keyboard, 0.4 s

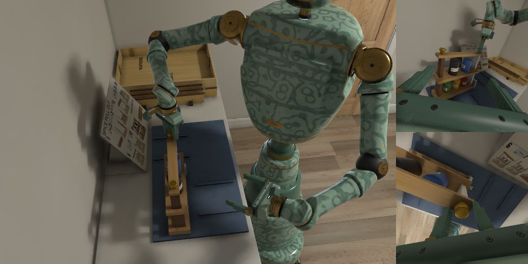R -136 939 957, 1 100 1, -68 0 73, 42. L 100 920 672, -83 11 54, 55 1 84, 110. Base. Camera 1250, -2 70 72, 100 3 0

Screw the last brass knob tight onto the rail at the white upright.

R> a1 q51
